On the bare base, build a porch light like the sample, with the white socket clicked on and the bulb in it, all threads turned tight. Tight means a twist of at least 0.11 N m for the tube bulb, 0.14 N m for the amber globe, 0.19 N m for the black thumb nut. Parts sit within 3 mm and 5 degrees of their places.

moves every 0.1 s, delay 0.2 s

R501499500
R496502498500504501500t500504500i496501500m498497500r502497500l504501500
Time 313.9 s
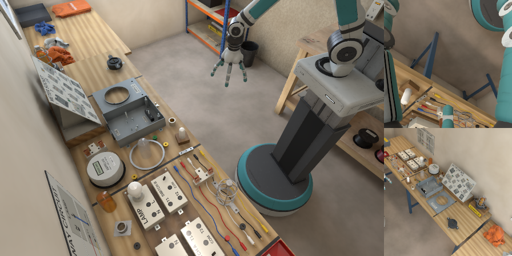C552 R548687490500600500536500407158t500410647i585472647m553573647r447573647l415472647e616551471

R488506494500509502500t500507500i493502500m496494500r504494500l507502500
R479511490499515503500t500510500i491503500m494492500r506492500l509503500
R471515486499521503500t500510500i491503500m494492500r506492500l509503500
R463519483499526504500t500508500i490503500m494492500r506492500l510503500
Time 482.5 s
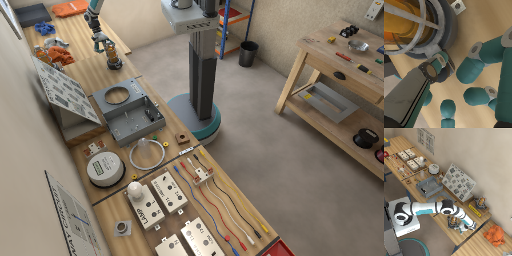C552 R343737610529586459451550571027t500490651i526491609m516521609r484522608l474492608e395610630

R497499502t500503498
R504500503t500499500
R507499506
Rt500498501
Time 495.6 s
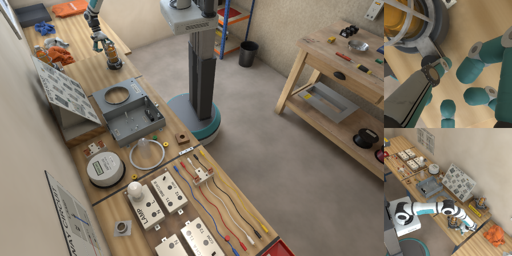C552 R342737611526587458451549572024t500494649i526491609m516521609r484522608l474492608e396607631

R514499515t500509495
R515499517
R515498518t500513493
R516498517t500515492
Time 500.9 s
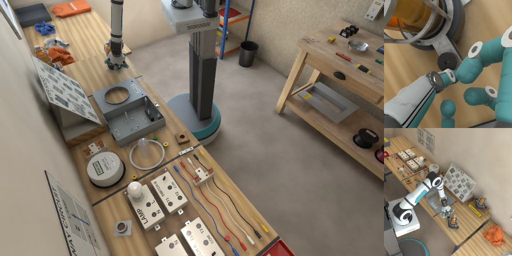C552 R369736575472587541549550429028t500512639i526491609m516521609r484522608l474492608e419588574

R496500507t500487507
R501499495t500495503
R506499491t500501500
R512499494t500503498
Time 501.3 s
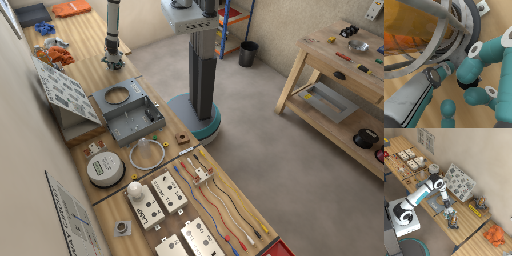C552 R364737580472587541549550428021t500497648i526491609m516521609r484522608l474492608e416589577

R517499503
R521499508t500501499
R526499506t500506497
R525499497t500512494
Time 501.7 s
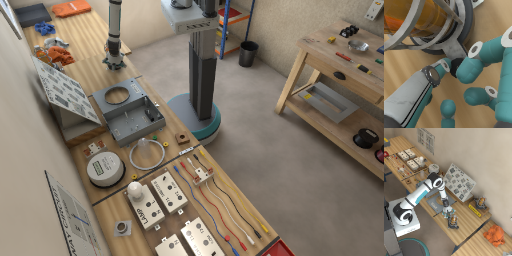C552 R368737578471586541549550429025t500491651i526491609m516521609r484522608l474492608e418587575

R518499488t500515493
R511499487t500515492
R505499497t500507496
R501500507t500500501
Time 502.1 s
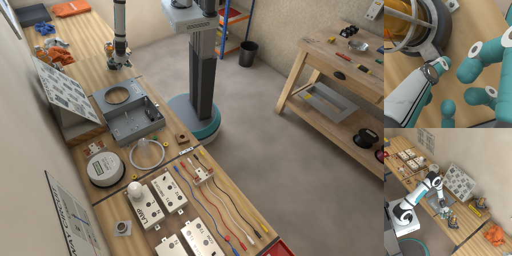C552 R376737577471587541549550429021t500497648i526491609m516521609r484522608l474492608e421586573

R495499511t500497502
R490499508
R484499500t500498501
R480499494
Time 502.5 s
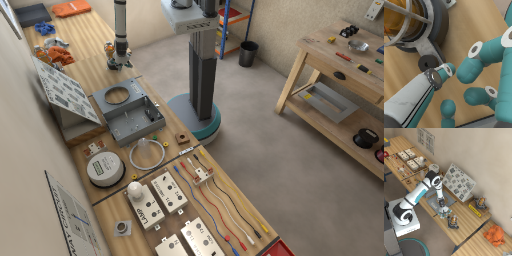C552 R377737577472587541549550429021t500502646i526491609m516521609r484522608l474492608e421586573

R473499495t500495503
R473500504t500491505
R481500515t500488508
R490500516t500486509
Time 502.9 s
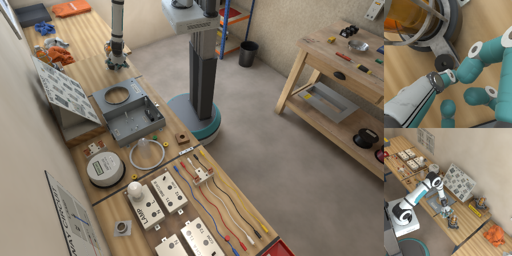C552 R368736576471587541549550429028t500513638i526491609m516521609r484522608l474492608e418589575

R496500506t500488507
R501499495t500496502
R506499491t500500499
R512499494t500503498
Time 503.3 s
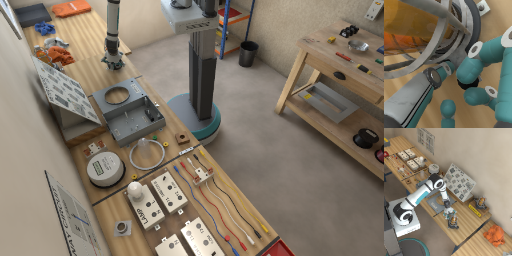C552 R364737579472587541549550428021t500498648i526491609m516521609r484522608l474492608e416589577

R517499503t500502499
R521499508
R526500506t500505498
R525499497t500511495
